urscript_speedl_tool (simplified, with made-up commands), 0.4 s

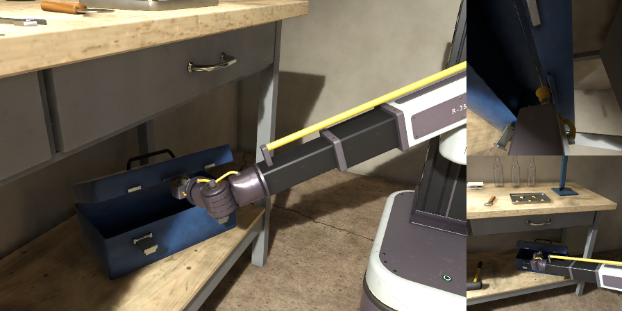R -141 475 923, -61 19 77, -12 -98 15, 40. Camera 682, 1 40 92, 100 -2 0

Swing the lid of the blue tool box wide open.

speedl(in_tool([0.001, 0.179, 0.104, -0.56, 0.01, 0.00]), a=5)
rq_move(0)
